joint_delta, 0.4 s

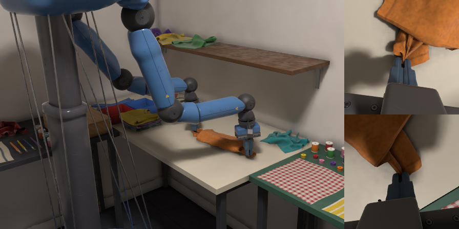R joints 27 9 84 1 -88 -79, 471 -405 31, 9 -2 -100, 79 -60 8, 3. L joints -31 26 59 -2 -80 -43, 535 -48 30, 9 -2 -100, -96 -28 -8, 3. Torso joints 722. Base. Camera -813 -1255 766, 66 67 -34, 70 -72 -5

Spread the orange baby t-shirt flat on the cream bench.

R502502506497491498533 L504497514498486498533 B500500500
